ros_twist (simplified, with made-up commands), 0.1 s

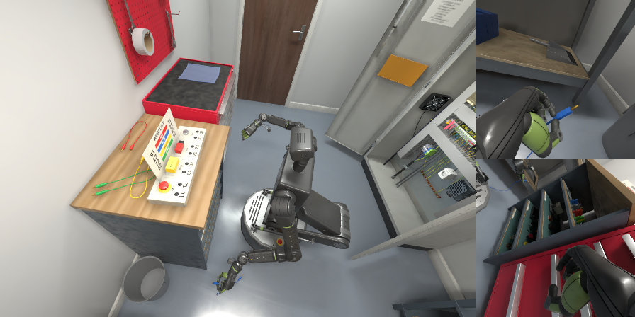R 424 -345 621, 48 10 -87, 16 97 20, 15, tips 17 26 107, 17 68 107, 6 43 74, -10 40 66, -22 39 60. L 241 584 296, 71 33 -62, 45 -89 3, 0, tips 17 -38 105, 19 -57 107, 6 -45 63, -10 -43 56, -22 -42 51. Base. Camera 172 718 1630, 17 -63 -76, -93 -35 8

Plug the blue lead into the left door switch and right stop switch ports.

right_twist: {linear: {x: 0.000, y: 0.003, z: 0.001}, angular: {x: 0.00, y: 0.00, z: 0.00}}
right_gripper: {position: 0.015}
right_thumb: {thumb_x: 0.000, thumb_y: 0.000, thumb_z: 0.000}
right_index: {index_x: 0.000, index_y: 0.000, index_z: 0.000}
right_middle: {middle_x: 0.000, middle_y: 0.000, middle_z: 0.000}
right_ring: {ring_x: 0.000, ring_y: 0.000, ring_z: 0.000}
right_little: {little_x: 0.000, little_y: 0.000, little_z: 0.000}
left_twist: {linear: {x: 0.037, y: 0.066, z: 0.149}, angular: {x: 0.26, y: -0.25, z: 0.11}}
left_gripper: {position: 0.000}
left_thumb: {thumb_x: 0.000, thumb_y: 0.000, thumb_z: 0.000}
left_index: {index_x: 0.000, index_y: 0.000, index_z: 0.000}
left_middle: {middle_x: 0.000, middle_y: 0.000, middle_z: 0.000}
left_ring: {ring_x: 0.000, ring_y: 0.000, ring_z: 0.000}
left_little: {little_x: 0.000, little_y: 0.000, little_z: 0.000}
cmd_vel: {linear: {x: 0.000, y: 0.000}, angular: {z: 0.00}}
